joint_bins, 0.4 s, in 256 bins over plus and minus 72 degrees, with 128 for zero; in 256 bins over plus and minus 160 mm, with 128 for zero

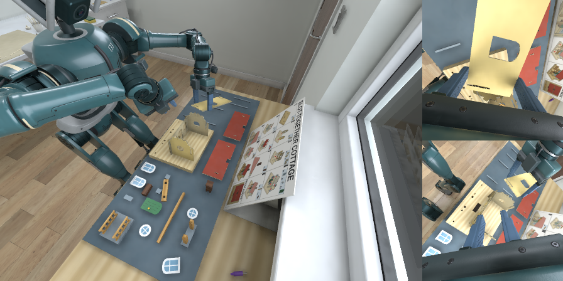R joints 125 43 -111 106 -40 59 -91, 414 -56 269, -5 60 -80, 63 64 44, 30. L joints 80 46 -70 110 87 -87 -56, 458 138 151, 15 -25 -96, 86 -45 25, 85. Torso joints 294. Base. Camera 707 -468 679, -20 62 -76, 93 37 5

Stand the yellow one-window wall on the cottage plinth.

128 128 128 128 128 128 128 69 122 128 144 126 158 140 75 176 128 128 128 128
